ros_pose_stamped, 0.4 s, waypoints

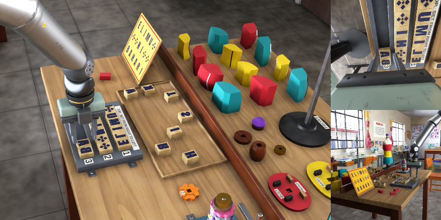R 420 109 839, 0 0 -100, 100 0 0, 41. Base. Camera 277 -789 1643, 30 73 -62, 94 -34 5
pose: {position: {x: 0.4196, y: 0.1091, z: 0.8392}, orientation: {x: 0.706, y: 0.709, z: 0.000, w: 0.003}}
gripper: {position: 0.0408}
base: {forward: 0.0000, left: 0.0000, turn_left: 0.000}

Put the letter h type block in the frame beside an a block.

pose: {position: {x: 0.5586, y: 0.0449, z: 0.8575}, orientation: {x: 0.699, y: 0.715, z: -0.001, w: 0.002}}
gripper: {position: 0.0468}
base: {forward: 0.0001, left: 0.0000, turn_left: 0.000}
